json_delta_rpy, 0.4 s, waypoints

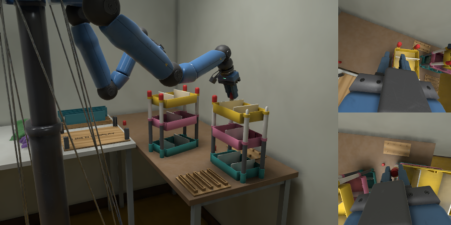R 735 -20 328, 39 12 -91, 29 -96 0, 23. L 527 294 453, 69 12 -72, 17 -99 0, 30. Base. Camera -144 -1189 636, 40 88 -27, 91 -42 -1

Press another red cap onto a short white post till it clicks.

{"right": {"position": {"x": -0.6, "y": 0.1, "z": -22.7}, "grip": 0.00}, "left": {"position": {"x": 0.0, "y": -0.2, "z": 0.3}}, "base": {"forward": 0.0, "left": 0.1, "turn_left": 0.0}}
